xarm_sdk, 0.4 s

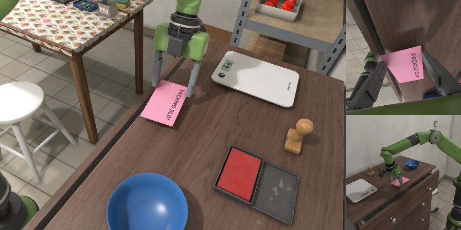R 331 355 989, 3 -26 -97, 99 10 0, 76. Camera 507 -80 1384, -25 65 -72, 89 44 9
arm.set_servo_cartesian([330.9, 355.0, 988.5, 180.0, 15.0, 95.8])
arm.set_gripper_position(617)

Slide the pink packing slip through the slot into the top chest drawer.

arm.set_servo_cartesian([304.0, 343.2, 1040.6, 180.1, -3.6, 124.3])
arm.set_gripper_position(603)
